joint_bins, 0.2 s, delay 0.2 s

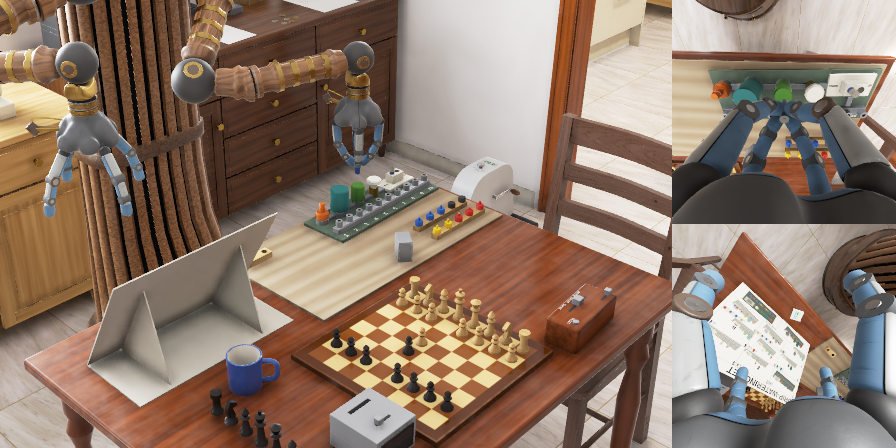R joints 96 78 -90 129 81 -97 -58, 450 -498 1089, 0 0 -100, 0 100 0, 195, tips 0 -110 179, 109 0 179, 0 109 179, -109 0 179. L joints -66 57 108 126 -54 -96 -107, 484 270 904, 0 0 -100, -72 69 0, 7, tips 0 14 178, 13 0 179, 0 -13 179, -13 0 179. Torso joints 443. Base. Camera 2087 -1455 2042, -61 62 -49, 72 70 -1

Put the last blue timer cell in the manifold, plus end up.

128 128 128 128 128 128 128 255 128 128 128 128 128 128 128 128 128 128 128 128 152 120 121 122 132 122 114 0 128 128 128 128 128 128 128 128 128 128 128 128 128 128 128 128
